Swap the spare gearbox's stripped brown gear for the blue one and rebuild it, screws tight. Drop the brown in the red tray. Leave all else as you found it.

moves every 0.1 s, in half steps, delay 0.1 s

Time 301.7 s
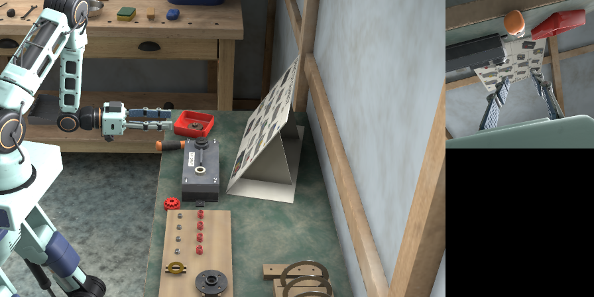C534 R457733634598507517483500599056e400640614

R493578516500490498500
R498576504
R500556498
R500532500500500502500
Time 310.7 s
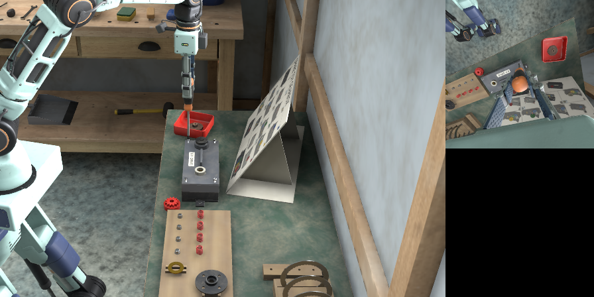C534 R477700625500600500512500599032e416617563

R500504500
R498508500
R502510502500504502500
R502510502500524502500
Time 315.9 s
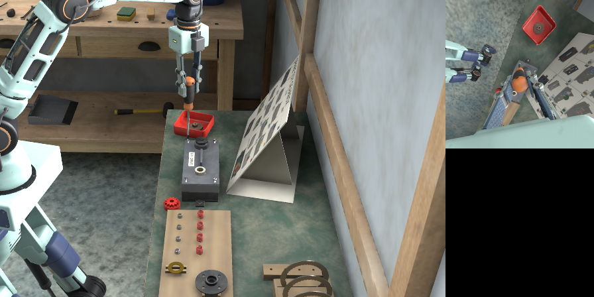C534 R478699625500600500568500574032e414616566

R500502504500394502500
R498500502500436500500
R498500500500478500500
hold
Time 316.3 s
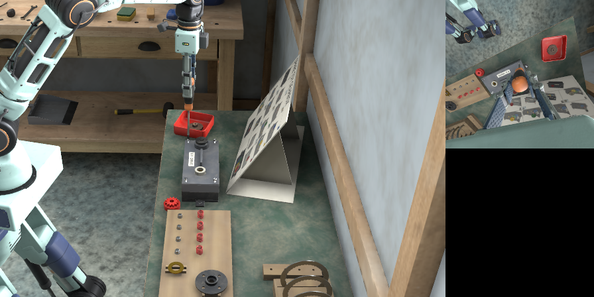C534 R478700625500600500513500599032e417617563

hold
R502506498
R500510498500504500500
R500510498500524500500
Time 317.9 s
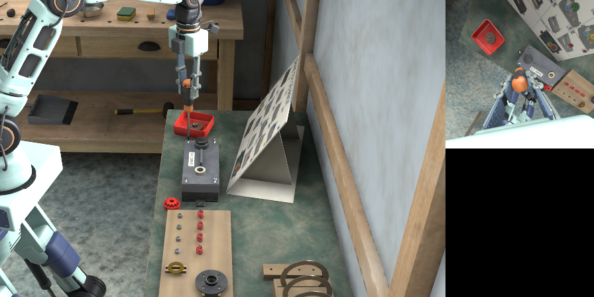C534 R477701624500600500568500427032e409614571

R500510500500620502500
R496510500500620500500
R496510502498620500500e483498525
R498510504498620500500e485502525
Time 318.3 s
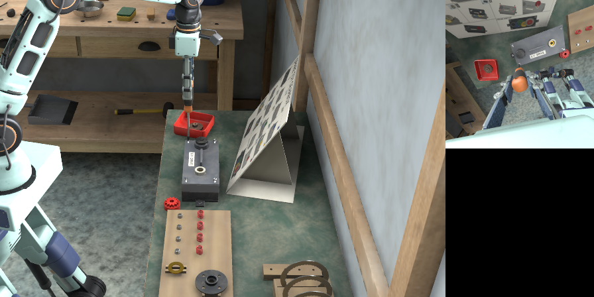C534 R477701624500600500485500401032e407614574

R498510504498620500500e489504521
R498510502500620500500e491502518
R498510502500620500500
R500510504498622500500
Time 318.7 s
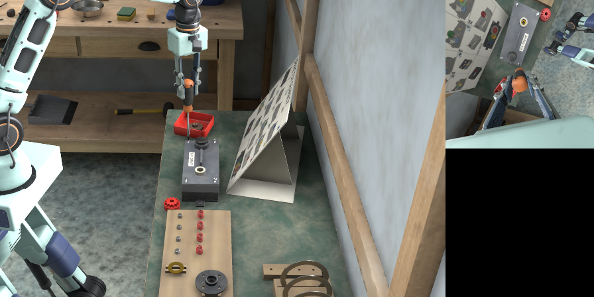C534 R477701624500600500413500450032e404614578

R500508504498612500500
R500500500500570500500
R500494500500518500500
R502492502500458502500
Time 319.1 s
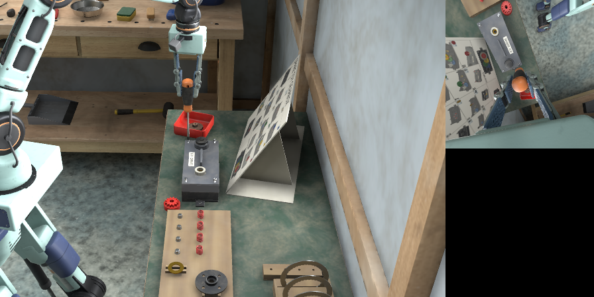C534 R477701624500600500401500511032e402615582

R498494500500410500500
R498498496502390500500
R498498498502388500500
R504500498502388502500
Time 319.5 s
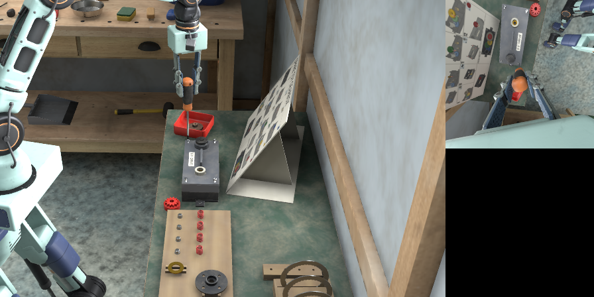C534 R477700624500600500414500449032e403614579

R502500500500386502500
R498500500500386500500
R500500498502386500500
R504498498502386502500
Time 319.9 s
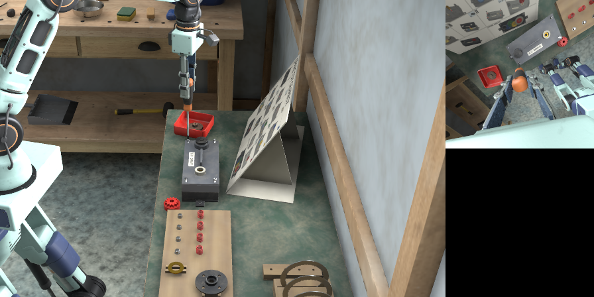C534 R477700624500600500483500401032e405614576

R504500498502388502500
R500500502500386500500
R500500502500388500500
R502500498502386500500
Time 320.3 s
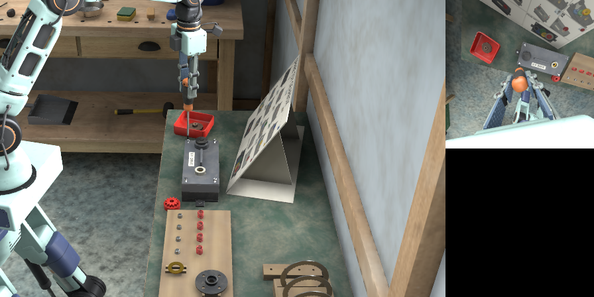C534 R477700624500600500563500422032e408614572

R502500498502386500500
R500498500502386500500
R500500504500388500500
R504502504500388502500
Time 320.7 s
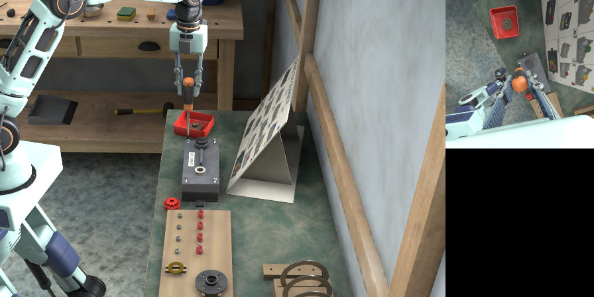C534 R478700624500600500600500497032e411614569

R502500502500388502500e512504491
R498500500502386500500
R496500502502384500500
R500500502500388500500
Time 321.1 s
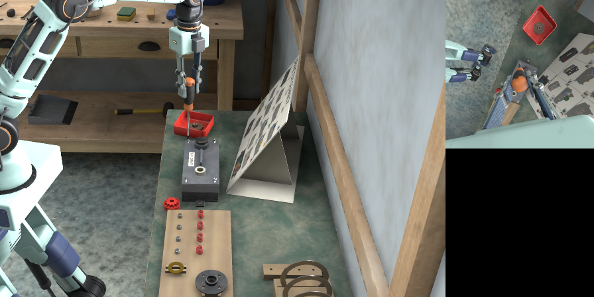C534 R478700624500600500567500574032e413615566

R502502502500396502500
R498502498502436500500
R500500500502478500500
R500498500
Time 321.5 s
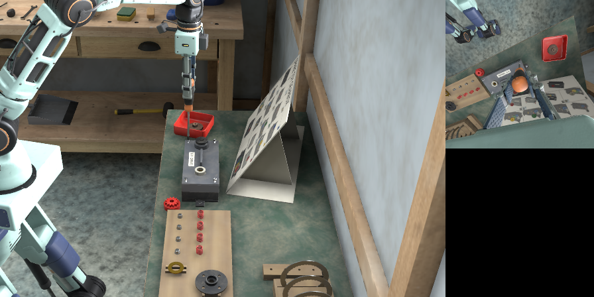C534 R478700624500600500513500599032e416616563

hold
R500500500500500500500
R500504500
R500510500500504500500
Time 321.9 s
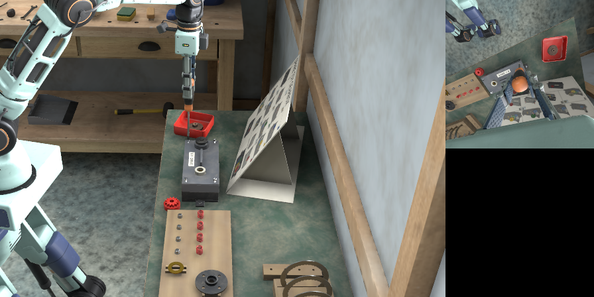C534 R478700625500600500513500599032e416616563

R500510498500524500500
R500508502498550500500
R500508500498582500500
R500510500498606500500
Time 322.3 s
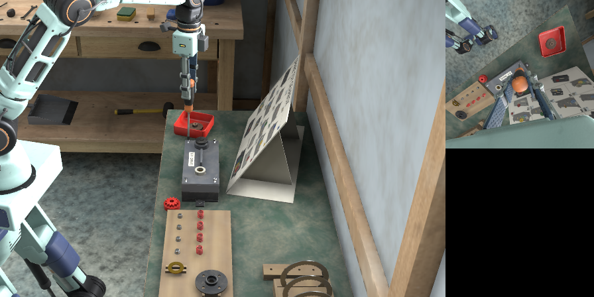C534 R478701625500600500538500592032e416616564

R500510496500618500500
R498510496500622500500
R498510500498622500500
R498510500498620500500
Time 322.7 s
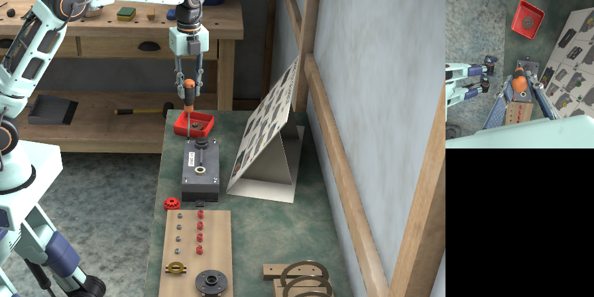C534 R478701624500600501596499529032e412615567

R500508500498620502500
R498508498500622500500
R496508498500620500500
R496508498500620500500
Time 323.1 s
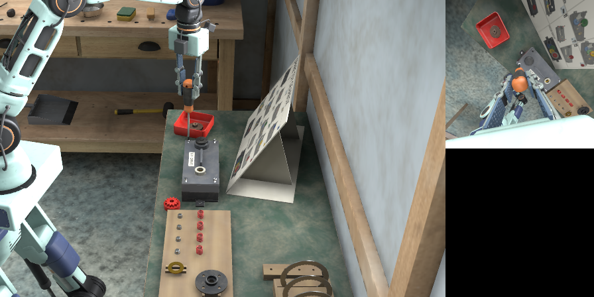C534 R478701624500600500583500444032e410614570

R500510502498620502500
R500510504498620502500
R496510504498620500500
R498510500500620500500
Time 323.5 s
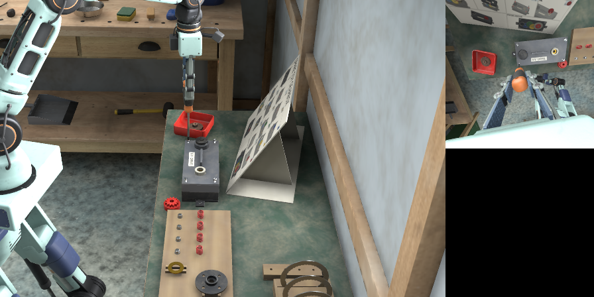C534 R477701624500600499508499400032e407614574

R498510502500622500500
R498508502500622500500e485502523
R498508502500620500500
R500508502500618500500
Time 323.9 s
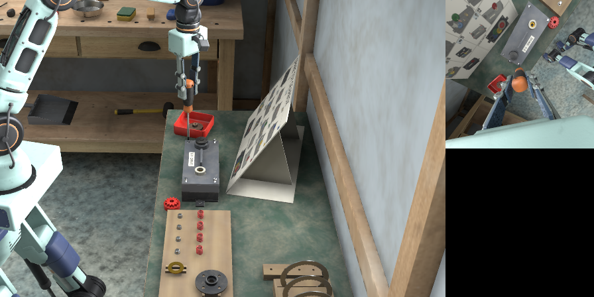C534 R477701624500600500427500432032e404614578

R500508500500622500500
R500508504498614500500
R500500504498572500500
R500494500500518500500
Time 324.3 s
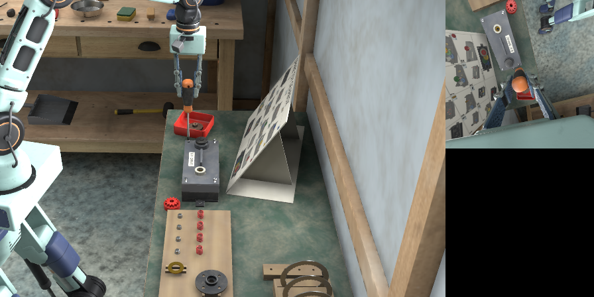C534 R477701625500600500400500507032e402615582

R498492496502458500500
R498494498502410500500
R498498500500390500500
R502500500500388502500
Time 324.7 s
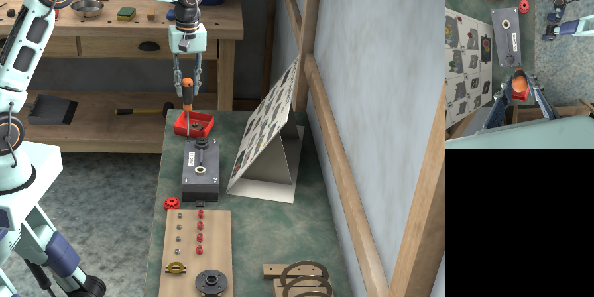C534 R477700624500600500406500467032e402614580

R502500498500388502500
R500500496502388500500
R500500498502386500500
R500498496502388500500
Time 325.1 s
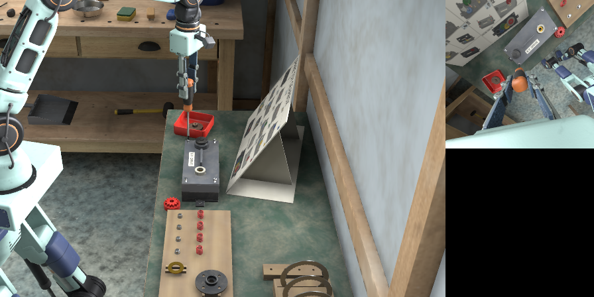C534 R477700624500600500462500407032e405614576

R504500500500386502500
R502500500500386500500
R500500502500388500500
R500498498502386500500
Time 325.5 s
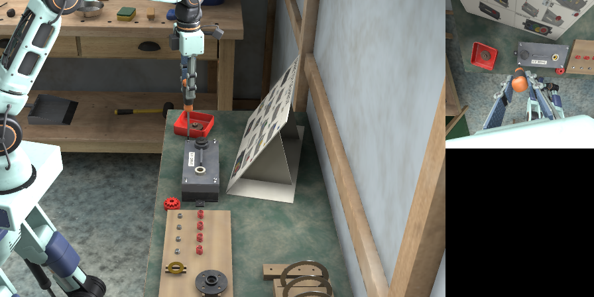C534 R477700624500600500545500411032e407614573

R504500498502386502500
R504500502500386502500
R500500504500388500500e508504494
R500500502502386500500
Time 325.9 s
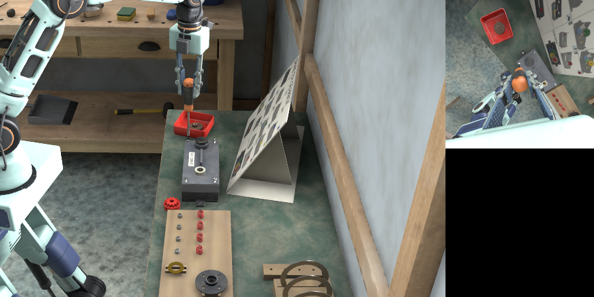C534 R478700624499600500597500475032e410615570

R500498500502386500500
R502500498502388500500
R498500504500386500500
R498500504500386500500
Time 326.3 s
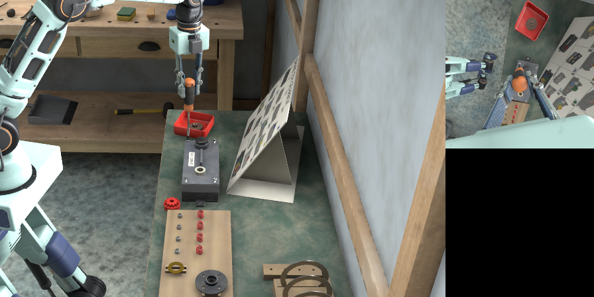C534 R478700624500600500582500557032e412615567

R500502502500386500500
R502502498502394502500
R500500500502434502500
hold
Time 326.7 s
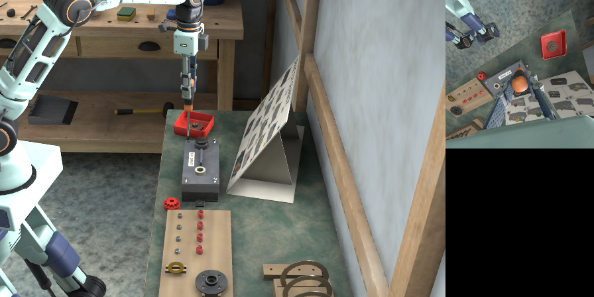C534 R478700624500600500517500598032e416616564

hold
R500500500500500500500
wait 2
R500506500
R502510498500504500500
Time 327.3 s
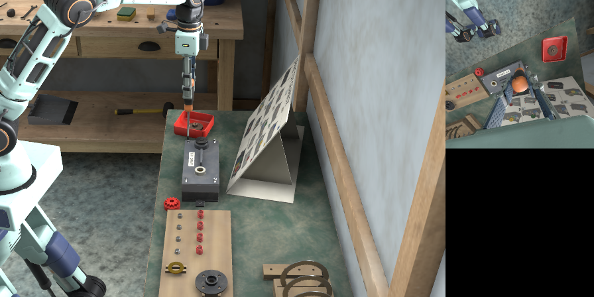C534 R478700625500600500513500599032e416617563

R500510498500524500500
R500508502498550500500
R500510500498582500500
R502510500498608500500
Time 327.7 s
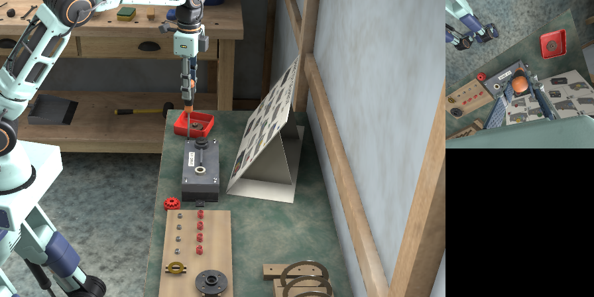C534 R478701624500600500531500595032e416617564

R500510496500618500500
R500510498498620500500
R500510498498620500500
R498510498498622500500
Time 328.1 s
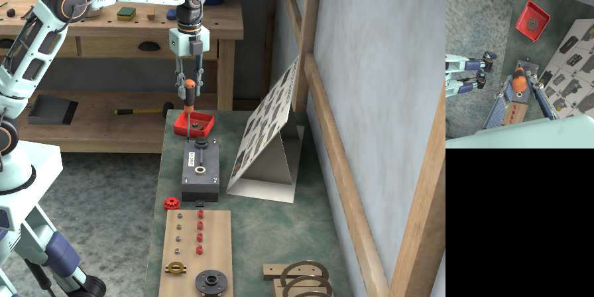C534 R478701624500600501591500541032e413615567

R498510500498622500500
R498510500498622500500
R498510500498620500500
R498510500498620500500
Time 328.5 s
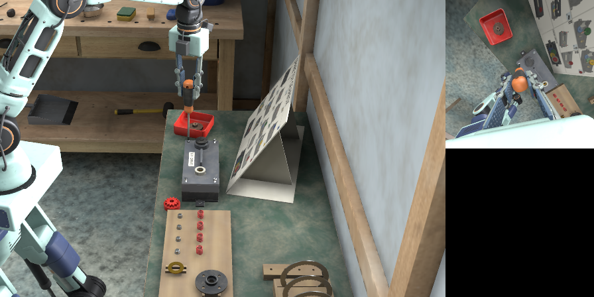C534 R478701624500600500589500453032e410615571

R498510502498622500500
R498510502498620500500
R498510500500618500500
R498510500500622500500e483498523
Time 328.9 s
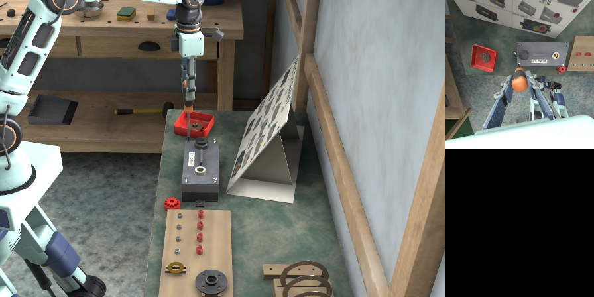C534 R477701624500600500519500402032e407615574

R498510504498620500500e485500525
R498510504498622500500e487502523
R500510504498620500500
R500510500500620500500
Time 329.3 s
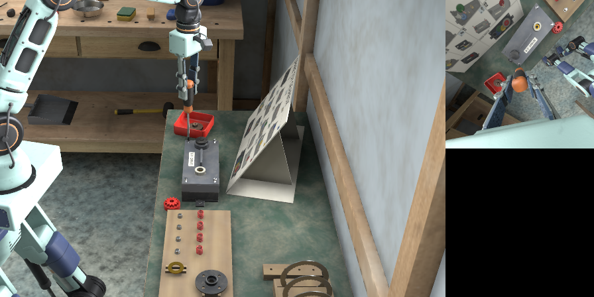C534 R477701624500600500435500424032e404614579

R500510504498622500500
R500508504498614500500
R500500500500570500500
R500494500500518500500
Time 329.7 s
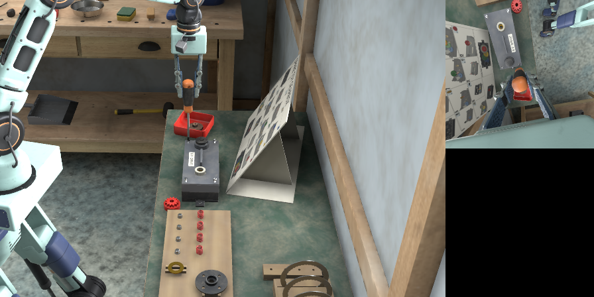C534 R477701625499600500400499501032e402615583

R498492500500458500500
R498496500500412500500
R500498498502390500500
R498498498502386500500
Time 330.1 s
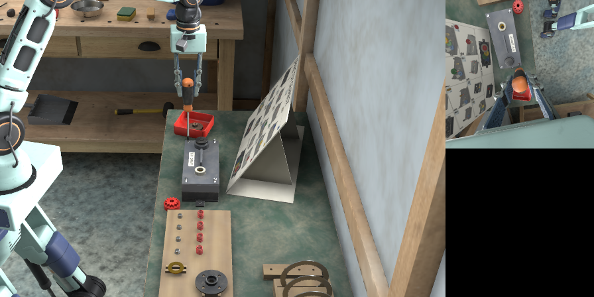C534 R477700625500600500402500479032e402615581

R502500498502386502500
R502500500500386502500
R500500496502388500500
R498500498502388500500
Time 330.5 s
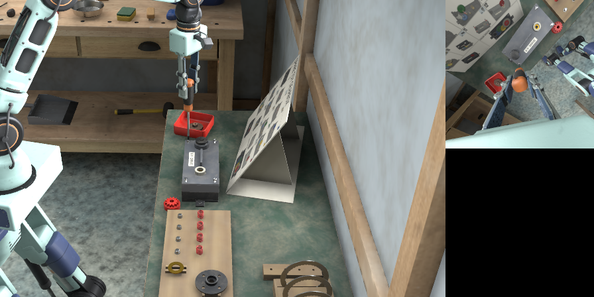C534 R477700624499600500453499412032e405614577

R500498496502386500500
R504500502500386502500
R504500502500386502500
R500500500500386500500
